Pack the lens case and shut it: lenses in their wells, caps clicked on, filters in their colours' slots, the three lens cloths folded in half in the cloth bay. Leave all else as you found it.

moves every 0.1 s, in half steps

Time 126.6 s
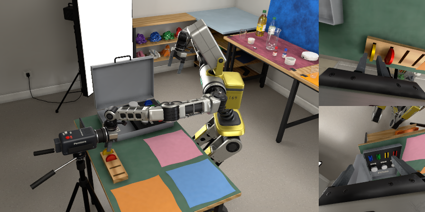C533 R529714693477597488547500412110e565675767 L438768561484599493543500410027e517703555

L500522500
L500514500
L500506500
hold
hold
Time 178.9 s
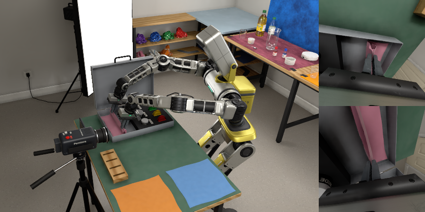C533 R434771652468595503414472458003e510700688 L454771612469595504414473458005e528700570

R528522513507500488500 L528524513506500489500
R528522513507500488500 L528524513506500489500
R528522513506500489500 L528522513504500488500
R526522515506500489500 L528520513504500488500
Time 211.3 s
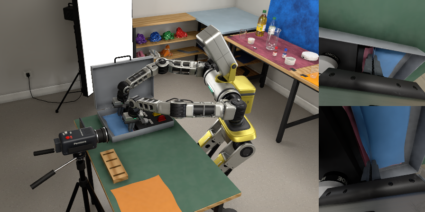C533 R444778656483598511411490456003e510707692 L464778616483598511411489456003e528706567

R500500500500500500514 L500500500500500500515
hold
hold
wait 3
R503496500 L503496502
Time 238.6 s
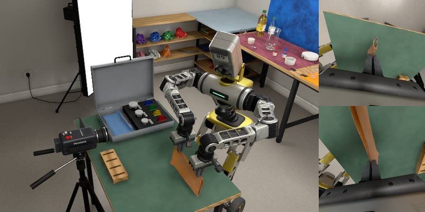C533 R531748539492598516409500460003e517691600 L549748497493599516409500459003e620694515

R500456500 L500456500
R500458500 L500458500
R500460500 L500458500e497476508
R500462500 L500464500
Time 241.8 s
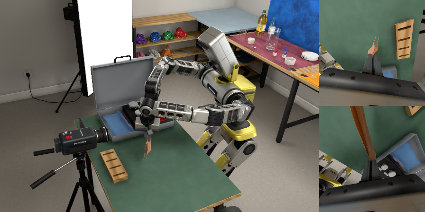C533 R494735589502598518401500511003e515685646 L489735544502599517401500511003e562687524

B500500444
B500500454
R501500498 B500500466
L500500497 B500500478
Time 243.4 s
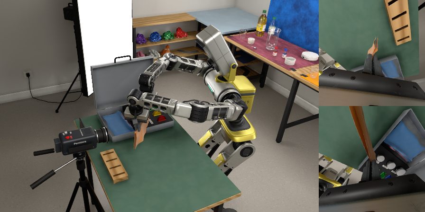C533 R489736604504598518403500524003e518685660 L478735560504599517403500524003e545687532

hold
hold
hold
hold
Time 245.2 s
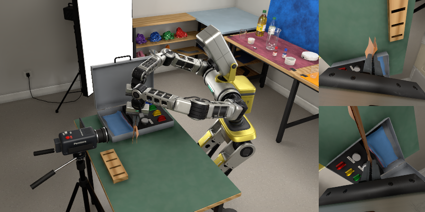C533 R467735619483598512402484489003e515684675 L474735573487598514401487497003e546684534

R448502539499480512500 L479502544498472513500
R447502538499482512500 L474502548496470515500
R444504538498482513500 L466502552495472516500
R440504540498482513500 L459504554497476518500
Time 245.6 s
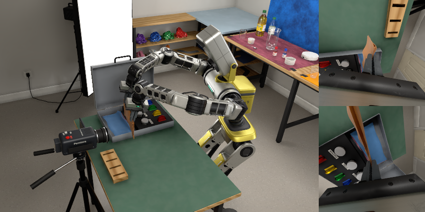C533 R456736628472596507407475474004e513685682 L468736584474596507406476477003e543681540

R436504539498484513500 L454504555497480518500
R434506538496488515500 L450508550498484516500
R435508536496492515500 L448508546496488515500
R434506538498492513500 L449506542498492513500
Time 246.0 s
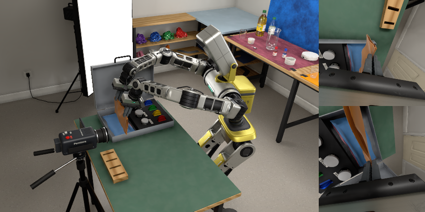C533 R441737636462593501413465466004e512689687 L457737595462592501413464466003e537682553

R435506536498492513500 L450506540498494513500
R437506538495492514500 L451508538498494513500
R442506534496494512500 L452506537498494513500
R455504526497496510500 L464504528498494509500
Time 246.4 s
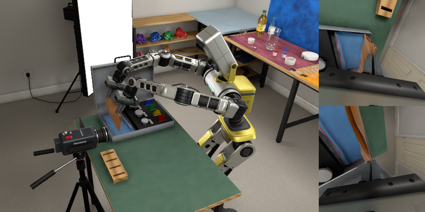C533 R428738644454589497418456463004e511693689 L447739604453588497418456462003e532686565

R471504516500496507500 L477502518498496506500
R484502508 L490500507
R493500502 L495500504
hold
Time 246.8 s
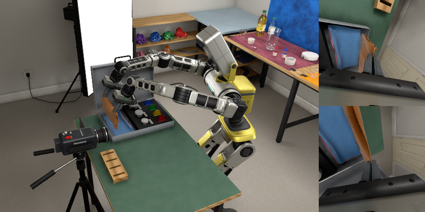C533 R424739646451587496420454461004e511695688 L443739606451587495420453461003e531688570

R500500500499500502500
hold
hold
hold
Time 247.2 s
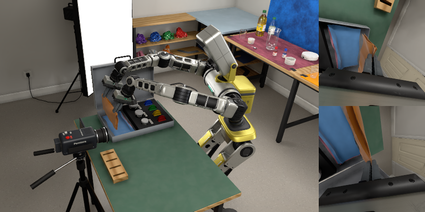C533 R423739646451587495421453461004e511695689 L443739606451587495420453461003e531688570

hold
hold
hold
hold
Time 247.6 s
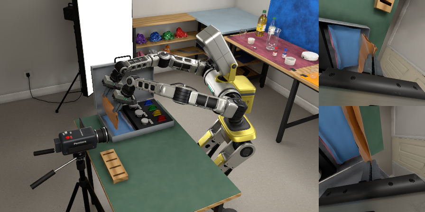C533 R423739646451587495421453461004e511695689 L443739606451587496420453461003e531688570

hold
hold
L500502500499500502500
R495508496 L495510496
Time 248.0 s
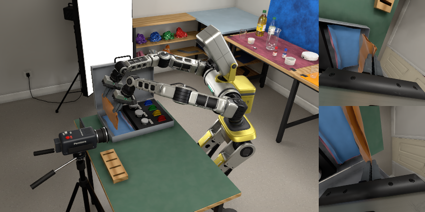C533 R423739646451587495421453461004e511695689 L443739606451587495421453462003e531688570

R491518496500500503500 L491518496499500504500
R488526493499500504500 L488526493498500506500
R485530494496500505500 L486528492498498506500
R485530494496500505500 L486530492498498506500
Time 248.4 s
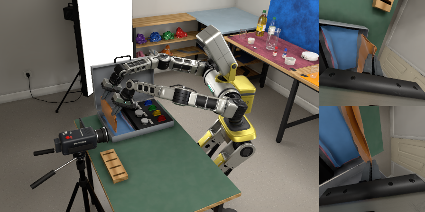C533 R421744645449586494422450462004e510698687 L441744605448585494422450462003e530690570

R486530492498500506500 L488530493496500505500
R490530493 L491532496
R495534496 L492532497
R502534501501500498500 L500534500501500498500
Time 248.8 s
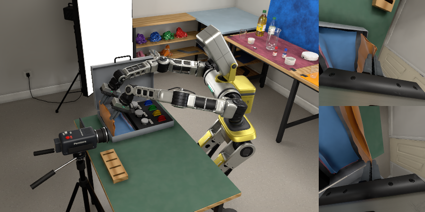C533 R419751644446584493423448462004e510702685 L439751603446584493423448463003e529694571

R506532505502500494500 L508532503502500497500
R512530507503500492500 L514530505505500494500
R518528509504500491500 L518530509506500489500
R522528511507500488500 L522528511505500486500
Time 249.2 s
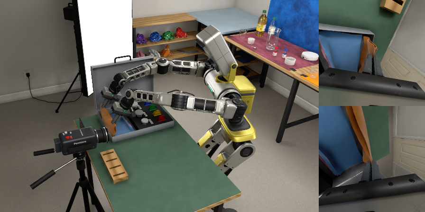C533 R421758645451587496421453461004e509704686 L441758605450587495421453461003e529697570

R524528511506500485500 L523526512505500486500
R524528511506500485500 L526528512508500486500
R525526514508500486500 L526526512508500486500
R526524512507500488500 L526524512508500486500
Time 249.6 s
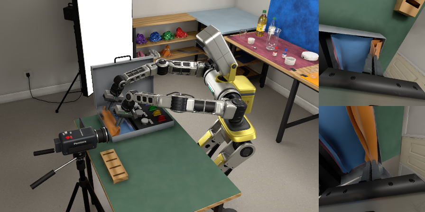C533 R427764648461592500416464459004e509706685 L446764607460592500417463459003e528700569

R526524512505500486500 L526524512505500486500
R526524512505500486500 L526524512505500486500
R526522512507500488500 L525522514507500488500
R528522513507500488500 L526522512506500489500
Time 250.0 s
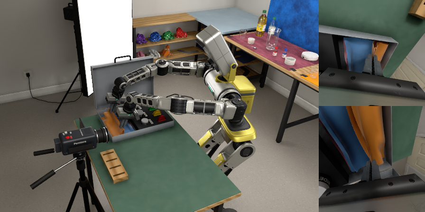C533 R432769650469595505413474457004e509707687 L452769610469595504413474457003e528702569

R528522513506500489500 L528522513506500489500
R528522513506500489500 L528522513506500489500
R526520515506500489500 L526520512506500489500
R523518512506500489500 L524518511506500489500
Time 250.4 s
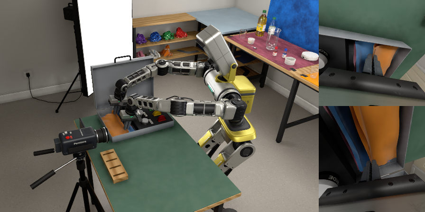C533 R438774653477597509412483456003e509708689 L458774613477597508412482456003e528704567

R520514510504500491500 L520516510504500491500
R517512508503500492500 L517512508503500492500
R514510505502500494500 L512508507502500494500
R508506503 L508506503
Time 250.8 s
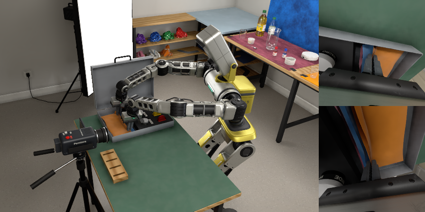C533 R442776655483598511411490456004e509709690 L462776615482598511411489456003e528706567

hold
L500500500
hold
hold
R500500500500500500514 L500500500500500500514
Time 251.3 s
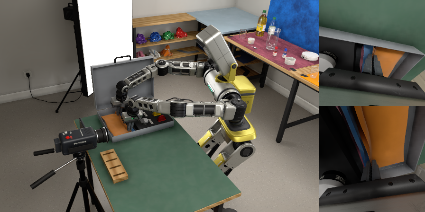C533 R442777655483598511411490456004e509709690 L462777615483598511411489456005e528706567

hold
hold
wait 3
R503496502 L503496502e502488501
R506494505e503488512 L506492505
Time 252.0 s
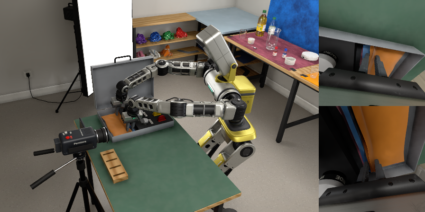C533 R443776655483598511411490456017e509709690 L462777615483598511411489456017e528705567

R508490506e504486515 L508488506
R508488503e503484512 L508490503501500498500
R508490503e503488512 L506488502
R508490503 L508488503
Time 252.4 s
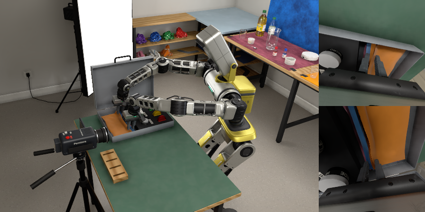C533 R444774656483598511411490456018e510706693 L464774616483598511411490456017e528703567

R504488501 L506488502
R503482500 L503484500
R501470498 L500472497
R499456494500502500500 L499458494500502500503
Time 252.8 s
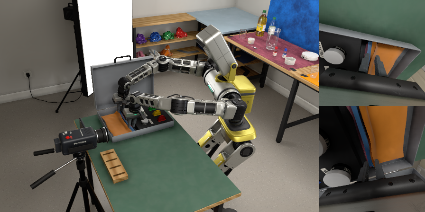C533 R445770656483598511411490456018e510704694 L465770616483598511411490456017e529700566

R500444490499506502500 L504452481
R505440486497510500505 L514454465501502498504
R510450487497512500500 L526466449502504497500
R511462488497514500500 L536478439504504498505
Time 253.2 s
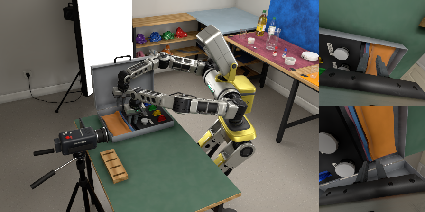C533 R446758654483598511408489462023e511698694 L468760609484598512410491458024e531694557

R513468490497514500503 L538484433504504498500
R513468490497514500506 L538484433502506497504
R513468490497514500500 L539486434502506497500
R514468488497514500503 L539486434502506497505
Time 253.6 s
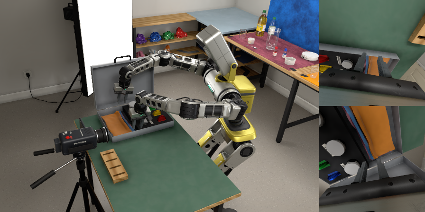C533 R449751652484598510405488473029e511694694 L476757595486598515408493461033e539691541

R514468488499516502500 L538486433502506497500
R511468488499516502503 L538484433502504497505
R511468488497514500500 L538484433502504497500
R513468490497514500503 L538484433502506497505
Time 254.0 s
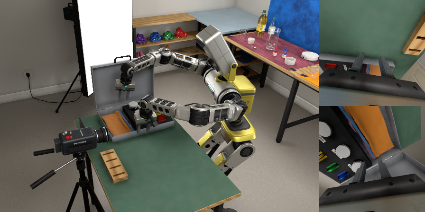C533 R451744649484598511402486484034e512690693 L484754580488598518407495464043e548690528

R513468490497514500500 L538486433504506498500
R512468487497514500503 L538486433504506498505
R514468488497516500500 L538484433502506497500
R513468490497516500503 L538484436502504497504
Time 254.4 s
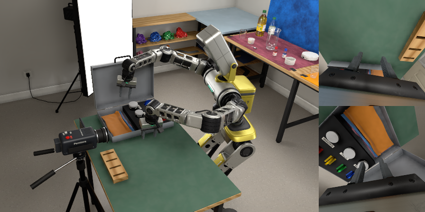C533 R454737647485598510401486495040e513687692 L493750565491597521405498469053e560691517

R512468491497514500500 L538484436502504497500
R512470491497514500500 L535486436501504498503
R509476492497510500500 L527488450501504498500
R508484493500508500500 L521492466501504498500
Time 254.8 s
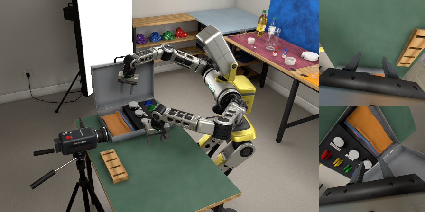C533 R457730645486599510401485505043e514684692 L500747552493597523404499471060e570693510

R502492497500504500500 L510496480
hold
hold
R500500500 L500500500
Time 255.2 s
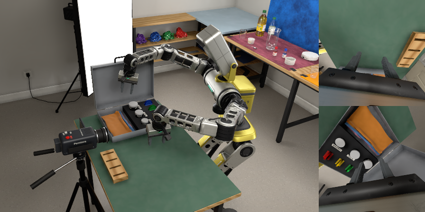C533 R457729644486599510401485507043e514683691 L502747550493597523404500472060e572693509

hold
hold
hold
R500492503498504503500
R504482505495510506500
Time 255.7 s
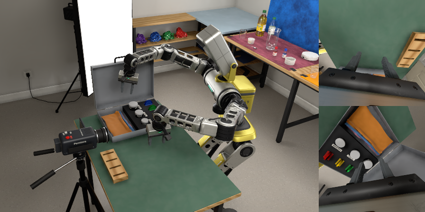C533 R457729644485598509402484508043e515683692 L502747550493597523404500472060e572693509

R504470508494516511500
R504464511492520514500
R506458515491524516500
R508454516490526517500e522470534
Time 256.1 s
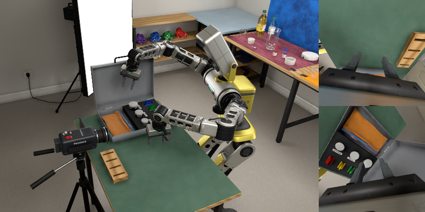C533 R458721647477597506406476524043e517679698 L502747550493597523404500472060e572693509

R506452515490526517500
R506452515490526517497
R506454515490526517497
R506454515490526517500
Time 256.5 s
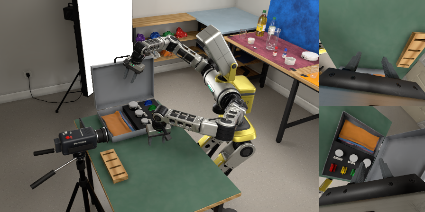C533 R460711650465594504417467544040e522673704 L502747550493597523404500472060e572694509

R505452516490526517500
R505452516490526517500
R507452518490526520500
R507452520490526520500
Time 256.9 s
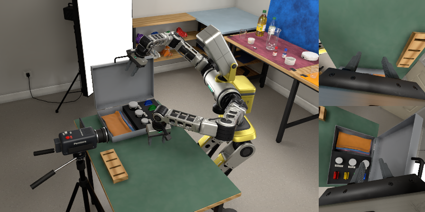C533 R461700654453588505432460562040e526669709 L502747550493597523404500472060e572694509

R504452528490524517500
R502452534490524517497
R500452547488524519500
R496454559488520519500
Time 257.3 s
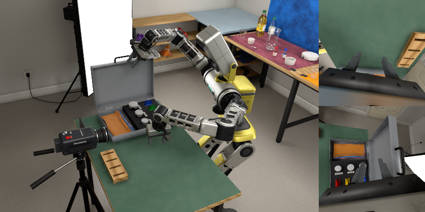C533 R462690661442581508451458576037e531667715 L502747550493597523404500472060e572694509

R489466572491514516500e530502547
R485476576493508512500
R484486575497502508500
R484492568498498506500
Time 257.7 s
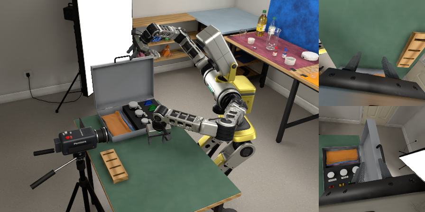C533 R459684677435576507460458582037e537669725 L502747550493597523404500472060e572694509

R487496550
R493498532499498502500
R496498515
R498500506
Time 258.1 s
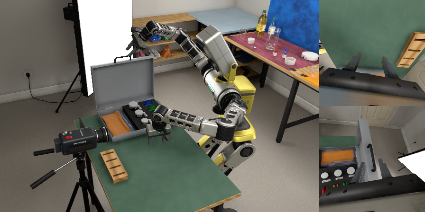C533 R457683685434575506460458582037e539672730 L502747550493597523404500472060e572694509

hold
hold
hold
R492508501502500501496
R483516502500500503490
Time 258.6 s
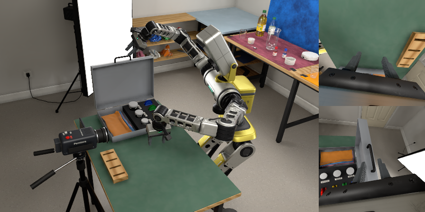C533 R456684686433574506460457581027e538672730 L502747550493597523404500472060e572694509

R475526504
R470530503
R470530503
R473526502
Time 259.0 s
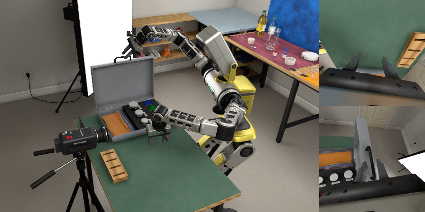C533 R450690686433574506461458581027e536675730 L502747550493597523404500472060e572694509

R482520501
R489514502
R492510501
R492508501
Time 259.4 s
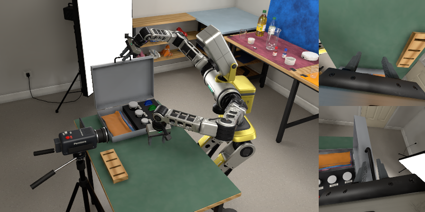C533 R447693687433574506461458582027e535676729 L502747550493597523404500472060e572694509

R494506501
hold
R500500500
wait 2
R500500500500500500494
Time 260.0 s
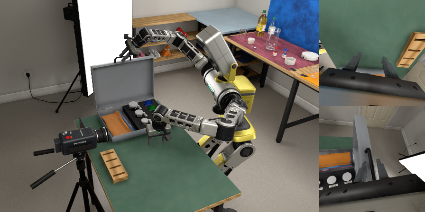C533 R446694686433574506461458582027e534676729 L502747550493597523404500472060e572694509

hold
R500500500500500500494
hold
R500500500500500500494
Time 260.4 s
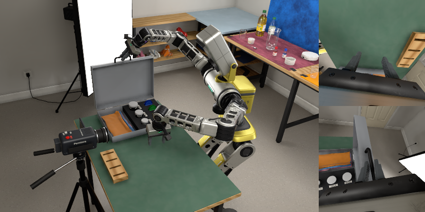C533 R446694686433574506461458581010e534676729 L502747550493597523404500472060e572694509

hold
R500500500500500500497
hold
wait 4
R502500494
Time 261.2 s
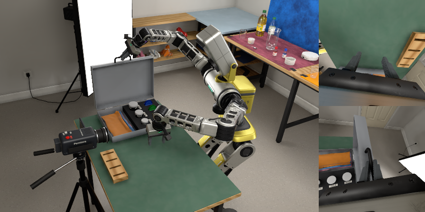C533 R446694686433574506460457581010e534676729 L502747550493597523404500472060e572694509

R507498488
R511498478502500501500
R512498474504500501500
R517498468
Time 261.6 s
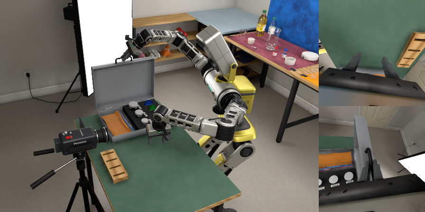C533 R449694682432573508461455580010e534675728 L502747550493597523404500472060e572694509

R520500460502500501500e499482484
R521500456503500502500
R522502454504500501500
R522504457504500501500
